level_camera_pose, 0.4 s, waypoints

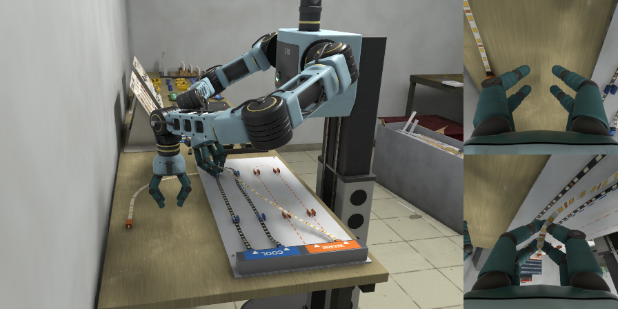R -43 460 1157, 36 87 -34, 69 0 73, 0, tips 18 -3 130, 19 6 131, -19 2 130, -19 -7 130. L -160 490 1012, 0 100 0, 99 0 16, 32, tips 19 24 131, 19 -24 131, -19 -24 131, -19 24 131. Base. Camera 542, 0 33 94, 100 -1 0
R489615539536587466569500573000t500500500i500500500m500500500r500500500 L460622503500600500599500516032t500500500i500500500m500500500r500500500 B500500500

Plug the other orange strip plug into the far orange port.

Rt500528480i500458464m500461466r500538467 L432623497500600500599500516031
